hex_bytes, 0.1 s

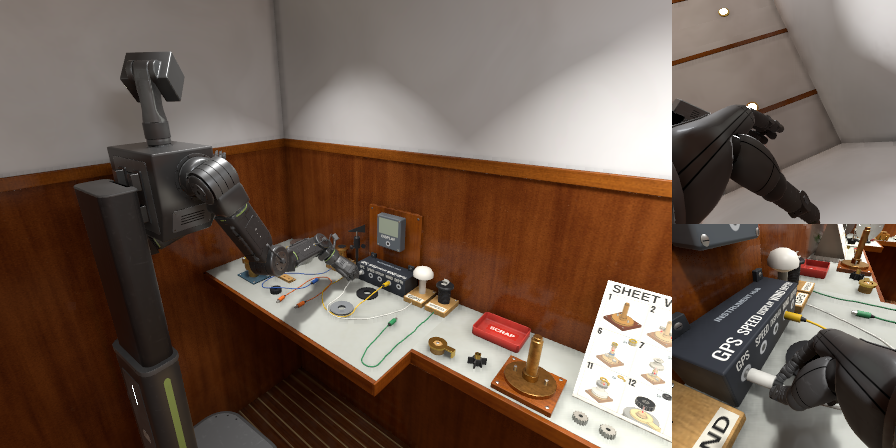R 56 687 1260, 35 81 46, 73 7 -68, 0, tips 12 32 104, 13 48 106, 5 37 59, -8 34 52, -17 33 47. L -449 243 1354, -6 -70 72, -57 61 55, 81, tips 13 10 103, 18 -89 104, 3 -90 105, -11 -90 102, -24 -88 86. Base. Camera 731, -1 35 94, 100 3 0

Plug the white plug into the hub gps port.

8257FE812800800800FFF8008008008077EA7F58008007F28008007F18008008007FB7FF7FE8008008000008008008008008008008008008008008008008008008007FC8007FE
